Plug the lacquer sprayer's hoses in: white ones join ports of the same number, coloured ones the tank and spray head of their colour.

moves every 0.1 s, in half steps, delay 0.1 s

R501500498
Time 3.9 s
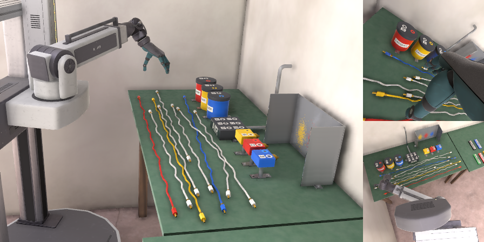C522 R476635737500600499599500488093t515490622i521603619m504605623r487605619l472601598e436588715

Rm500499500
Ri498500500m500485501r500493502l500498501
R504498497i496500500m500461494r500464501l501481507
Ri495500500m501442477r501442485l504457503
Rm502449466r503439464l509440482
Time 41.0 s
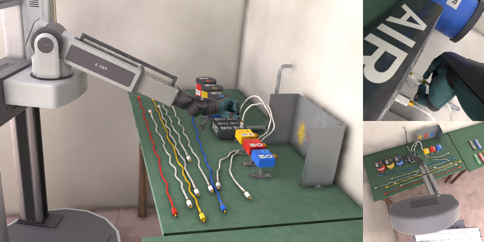C522 R574661662596524486515500599000t518535604i519560604m506536587r491531579l482532570e500634639

Rt500502500i501495499
Rt500502500i500498500
hold
R500500500t501507495i502492494m500499498r500500497l501500499
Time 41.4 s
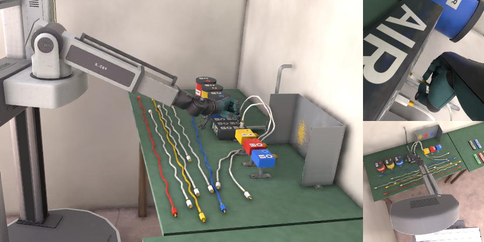C522 R574661662596525486515500599000t517536605i519558604m506536587r491531579l482532570e500634639

R500502500t502515490i504484488m501498496r501499496l501499496
R501506498t502516489i504484487m501498496r501499496l502499496
R503510495t502518488i503483487m500498496r500499496l502499496
R505514494t503520486i504482486m500498496r500499496l502500496
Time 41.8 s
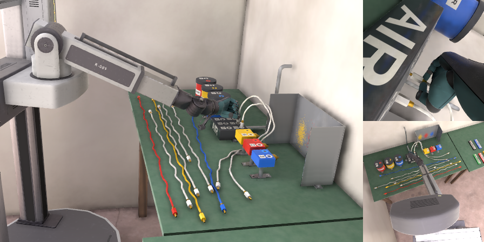C522 R573661662596524486515500599000t517537604i520555602m507534583r492530575l483531566e500634639

R505516494t504522484i505481485m500498496r500499496l501499496
R504520493i505480484m500499496r500499496l501499496
R504520493t504522483m500499496r500499496l501499496
Ri505480483m500499496r500499496
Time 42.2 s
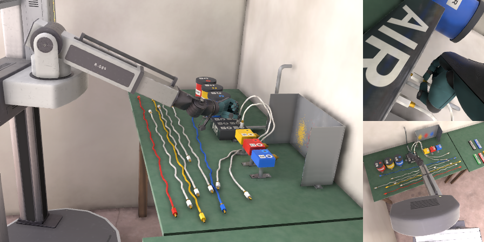C522 R574661662596525486514499599000t516539604i519555603m507532578r492529571l484530561e501635639

Rm500499496r500499496
Rm500499496r500499496l500501499
hold
Rm500500497r500500496l500501499
hold
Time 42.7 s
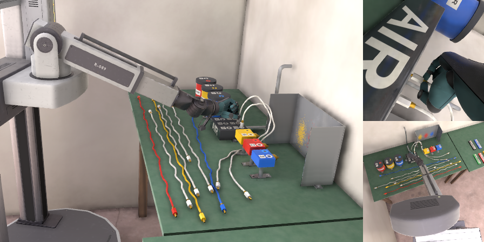C522 R574662663596525486515499599000t516539603i519556603m507531572r492528566l484531557e501635639

R506518492
Rm500501498
R507518490
R505518489
R503518490
